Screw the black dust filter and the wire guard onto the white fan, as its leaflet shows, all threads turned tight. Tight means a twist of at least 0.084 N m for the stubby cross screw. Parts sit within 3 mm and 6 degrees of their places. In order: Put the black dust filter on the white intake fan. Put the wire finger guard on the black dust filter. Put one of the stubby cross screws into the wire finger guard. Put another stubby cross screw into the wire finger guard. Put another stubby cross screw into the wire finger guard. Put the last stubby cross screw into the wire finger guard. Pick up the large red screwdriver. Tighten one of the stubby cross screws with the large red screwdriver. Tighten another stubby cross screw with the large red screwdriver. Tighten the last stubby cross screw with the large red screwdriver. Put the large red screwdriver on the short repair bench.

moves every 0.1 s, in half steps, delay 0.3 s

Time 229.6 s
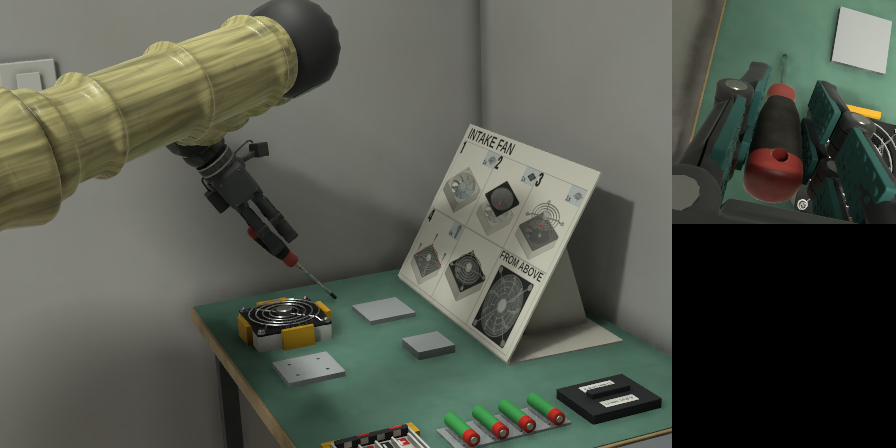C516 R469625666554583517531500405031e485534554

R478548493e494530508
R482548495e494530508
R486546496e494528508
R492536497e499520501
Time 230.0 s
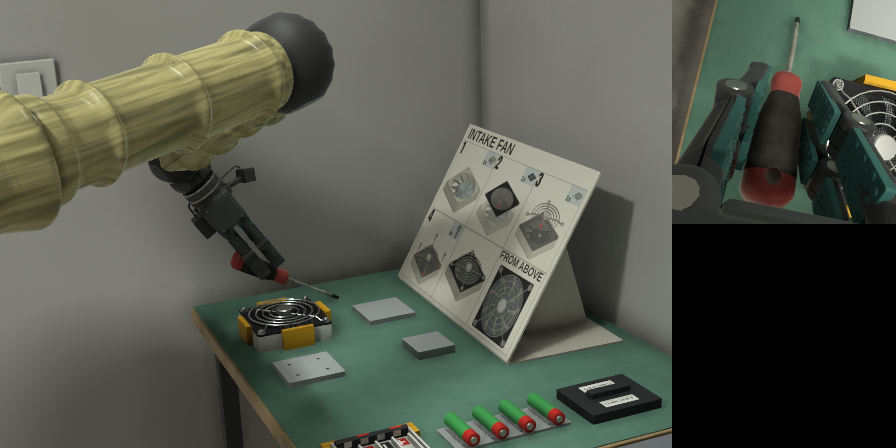C516 R463635664553583517530500405031e483540557

R493530498e497518503
R496526498e499518501
R497520500
R500512497501500501500
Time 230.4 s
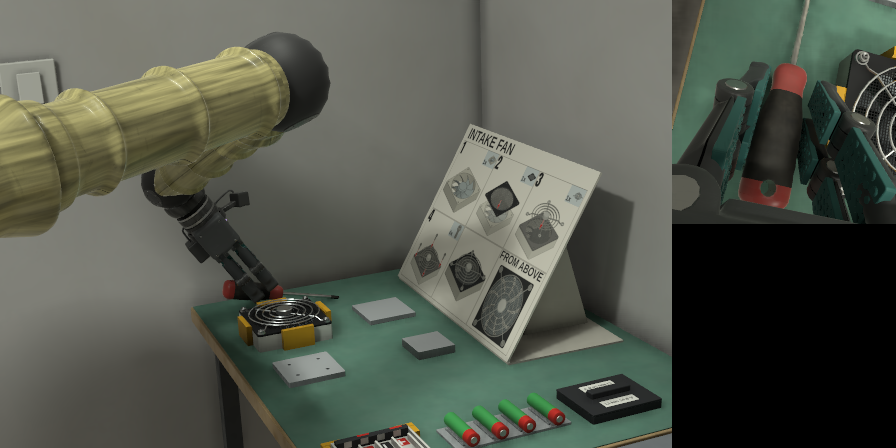C516 R460645663553583517530500405031e482545558

R500504497
hold
hold
R497502500500500500515
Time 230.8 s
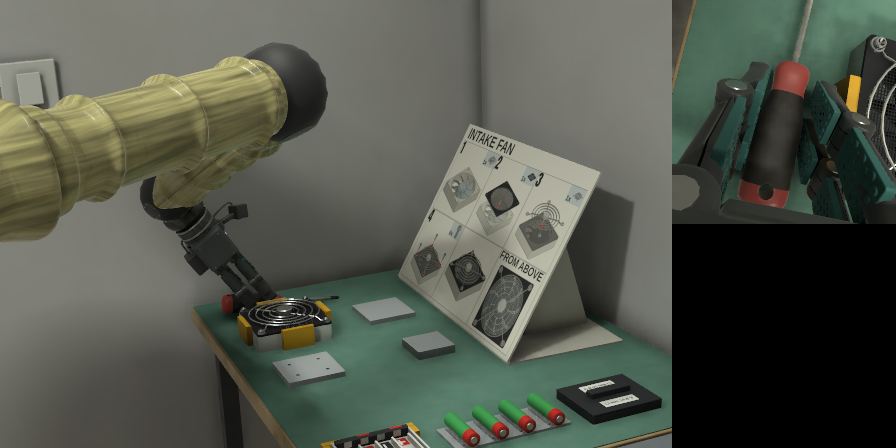C516 R459649663554583517530500405031e481548559

hold
R500500500
R500498500498500501500
R500496500
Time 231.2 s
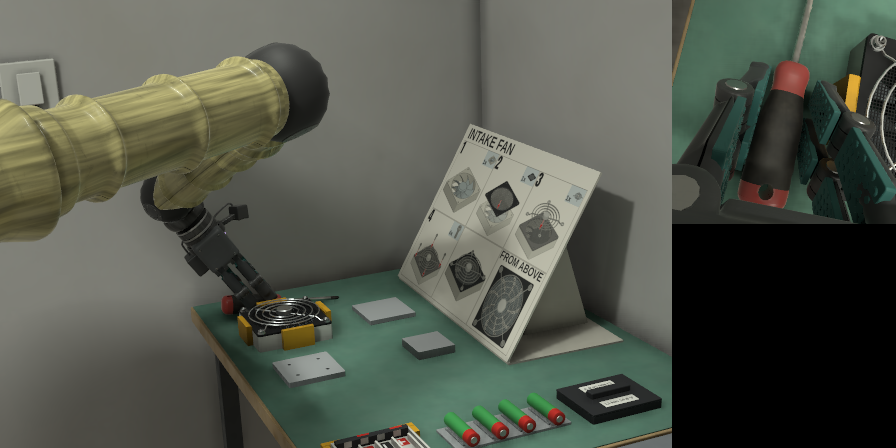C516 R459649663553583518531501405035e481548559

R496484498
R490468495
R485446495e505466493
R481430493e505462493
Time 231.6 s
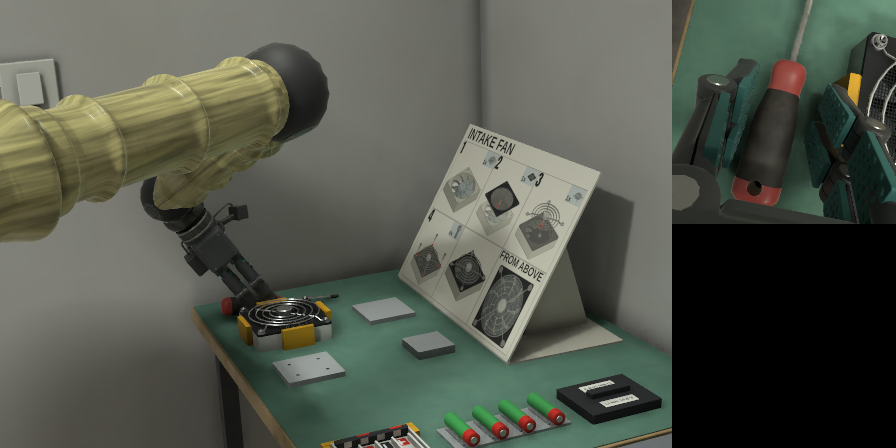C516 R459649663553583517531500405046e481548559

R475420493e502452493
R475416493e499446493
R475418493e498452494
R481428493e496458496
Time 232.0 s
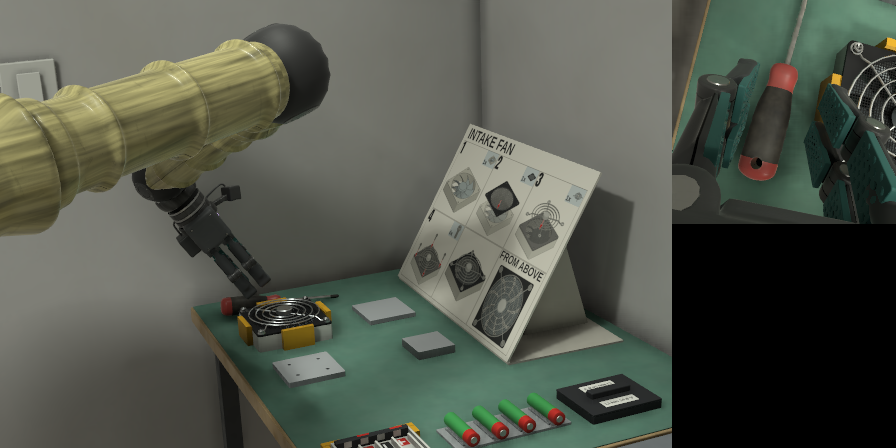C516 R456638661553583517531500405046e482541558

R486450496e496466496
R492468497e497478497
R496484498e500492497
hold
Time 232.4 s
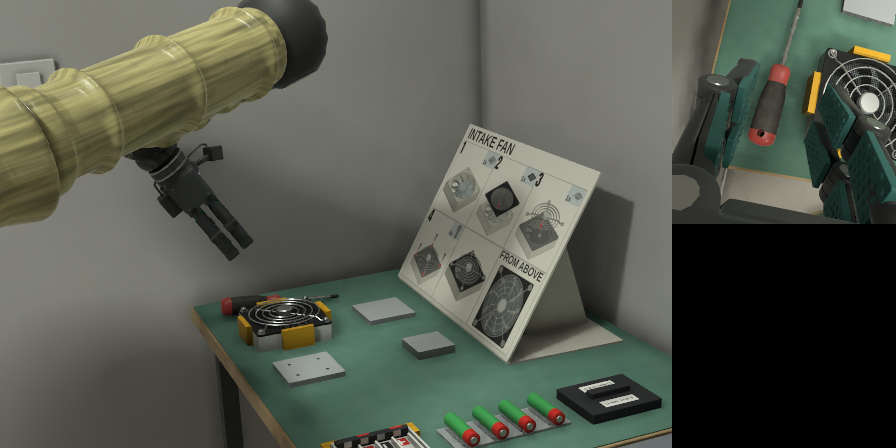C516 R451621660553583518531500405046e482530556

hold
hold
hold
hold
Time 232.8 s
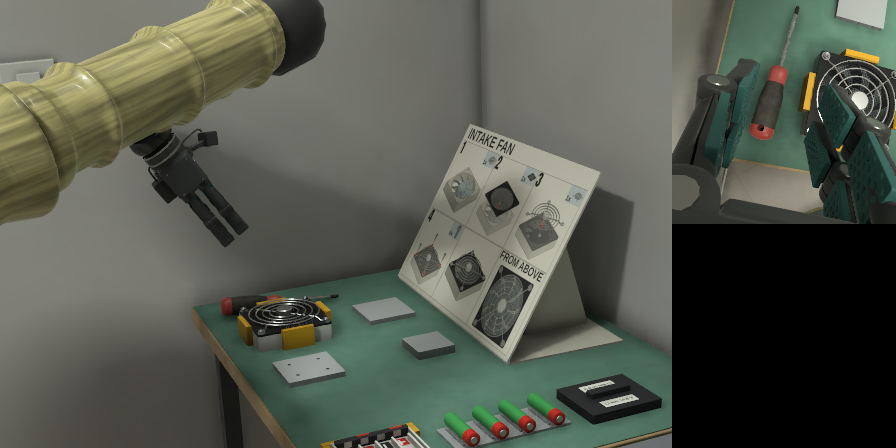C516 R450617659553583517531500405046e482528556

hold
hold
hold
hold
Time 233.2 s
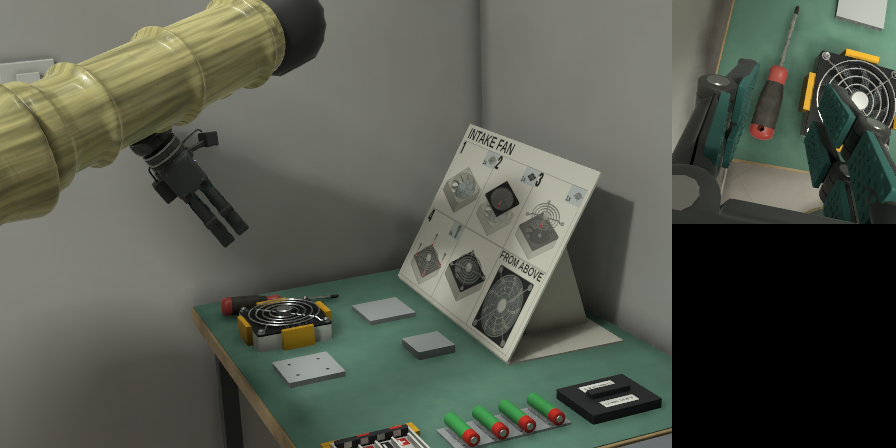C516 R450617659553583517531500405046e482528556

hold
hold
hold
hold
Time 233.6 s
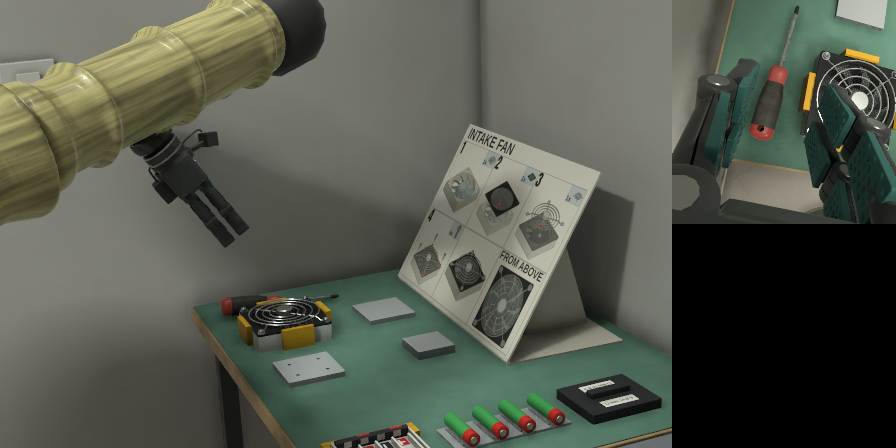C516 R450617659553583517531500405046e482528556

done
